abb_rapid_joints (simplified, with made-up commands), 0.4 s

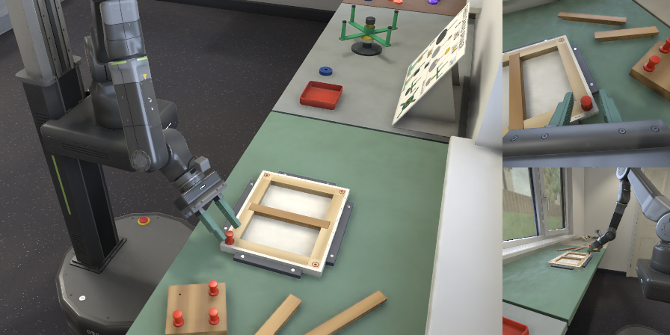R joints 47 52 104 132 31 24, 507 -288 56, 73 -22 -64, -29 -96 0, 40. Torso joints 484. Base. Camera 858 -1033 856, -29 74 -61, 93 36 -1
MoveAbsJ [46.8,51.9,103.7,131.5,30.9,23.6], v10, fine, tool0;
g_MoveTo 40.3;
Set_torso [483.9];
Set_base [0.0,0.0,0.0];

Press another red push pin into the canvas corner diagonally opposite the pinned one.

MoveAbsJ [48.6,48.2,97.8,126.8,23.6,34.7], v200, fine, tool0;
Set_base [-0.1,0.0,0.0];
